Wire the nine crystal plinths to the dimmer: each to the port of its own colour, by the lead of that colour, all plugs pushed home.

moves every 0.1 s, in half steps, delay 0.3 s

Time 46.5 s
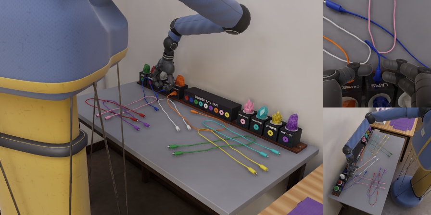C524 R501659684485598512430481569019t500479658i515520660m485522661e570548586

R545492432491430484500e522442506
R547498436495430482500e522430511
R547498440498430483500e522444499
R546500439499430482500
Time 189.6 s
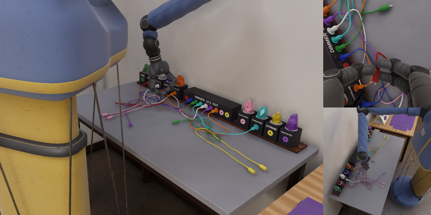C524 R508653647530595498405530489002t500486658i515508660m485513660e559509610

R541522521497572495500e488528504
R542530518497566495500e485522506
R540534515498546496500e487524505
R532538508499522498500
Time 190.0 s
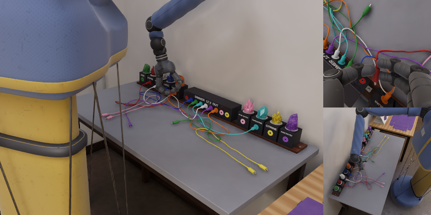C524 R516656652527594478417534543002t500486658i515508660m485513660e555511613

R522530502500508500500
R513520500
R505510497
hold
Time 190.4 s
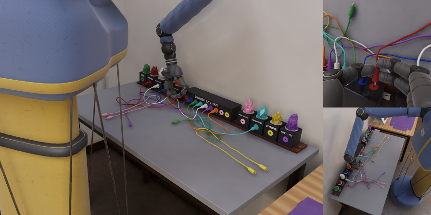C524 R524663655521593469433537564002t500486658i515508660m485513660e553515613

hold
R497496499
hold
hold
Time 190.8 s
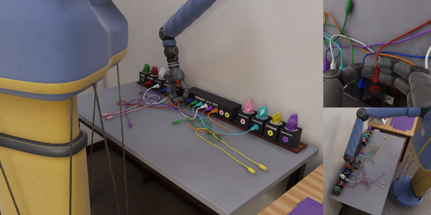C524 R526667655520593469434537565002t500486658i515508660m485513660e553517613

hold
R497496499
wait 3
R500496500
R505496504
R510496510
R514498513
R514498513
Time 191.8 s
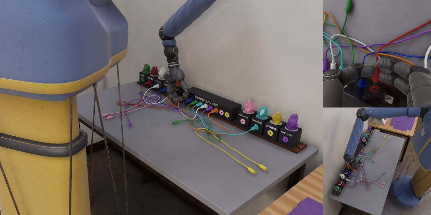C524 R526666655521593469434537565002t500486658i515508660m485513660e554517613

R515496515
R518494517
Rt500522485i500480486m500480488
R515492515
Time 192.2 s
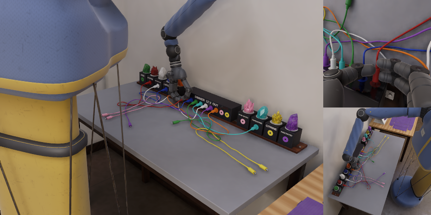C524 R529667658520593469433537565002t500486658i515508661m485513660e553518613

R513492511
hold
R510492510
hold
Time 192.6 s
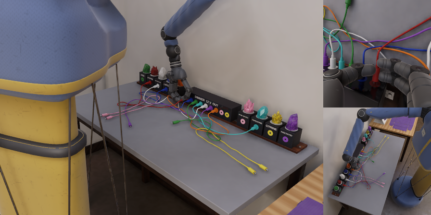C524 R529667658521593469433537565002t500486658i515509661m485513660e553518613

R509492509
hold
hold
hold
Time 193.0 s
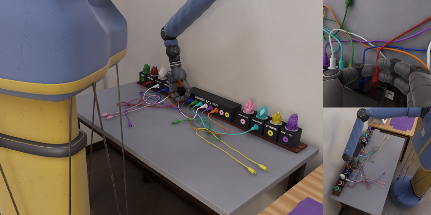C524 R529667658521593469433537565002t500486658i515509661m485513660e553518613

R510492510
R513492511
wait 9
R504494503498494501500
R497496495497486504500
R496498493
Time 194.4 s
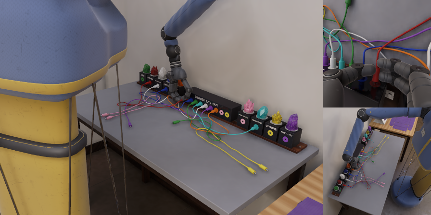C524 R529667658521593469433537565002t500486658i515509661m485513660e553518613

hold
hold
hold
hold
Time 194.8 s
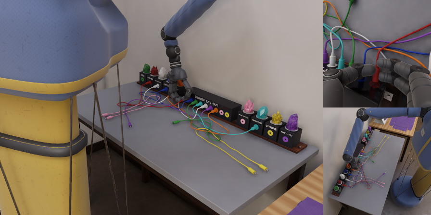C524 R529667657521593469429536560002t500486658i515508661m485513660e553517613

R496496497
hold
hold
hold
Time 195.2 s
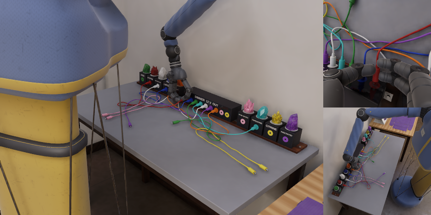C524 R529667657521593469429536560002t500486658i515508661m485513660e553517613

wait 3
R500498500
R505498504
R509496509
R512496514
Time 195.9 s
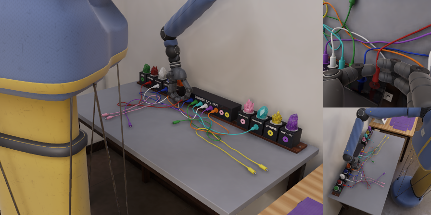C524 R529667657521593469429536560002t500486658i515508661m485513660e553517613

R516494517
hold
hold
hold
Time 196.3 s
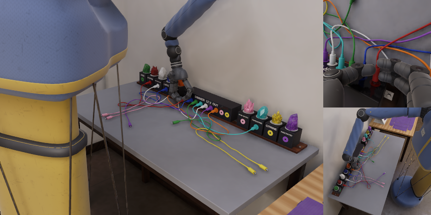C524 R530667658521593469429536560002t500486658i515508661m485513661e553518613

hold
hold
hold
R507492510
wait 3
R510492510
R511492512
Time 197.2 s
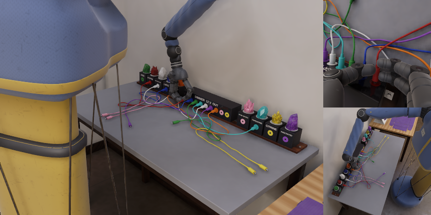C524 R530667658521593469429536560002t500486658i515508661m485513661e553518613

hold
R512492514
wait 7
R507490508t500521486i500480487m500480488
R503490505t500519487i500482488m500482489
R502492504500500500500t500514491i500488492m500487492
Rt500502497i500501497m500498497
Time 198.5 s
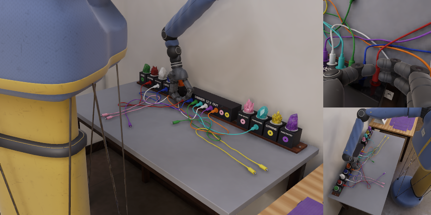C524 R530667658521593469429536560002t500486658i515508661m485513661e553518613

Rt500494501i500510499m500506499
Rt500493501i500511499m500506499
Rt500493501i500510500m500506500
Rt500497500i500504500m500503500
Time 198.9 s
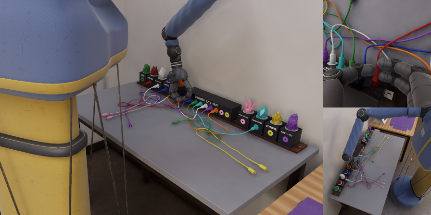C524 R531667658521593469429536560006t500485658i515512660m485515660e553518613

Rm500501500
R496496497t500501500i500499500m500499500
R491496496504506495500
R485494492507512492500
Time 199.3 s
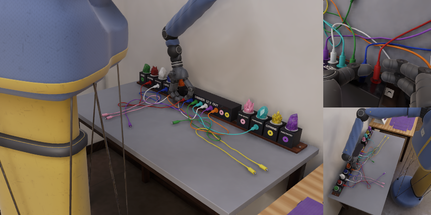C524 R531667659521593469429536560019t500478658i515520660m485520660e553517613

R484494491508514489500
R485494492507514492500
R488496495504508495500
hold
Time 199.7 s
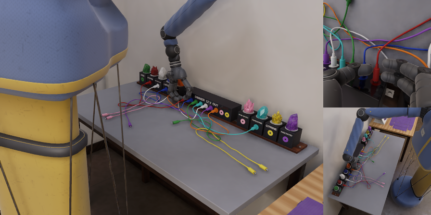C524 R529666658524593471435537567018t500479658i515520660m485519660e554517613

hold
Rt500504500i500496500m500496500
Ri500495500m500495500
Rt500504500i500495500m500495500
Rt500504500i500495500m500495500
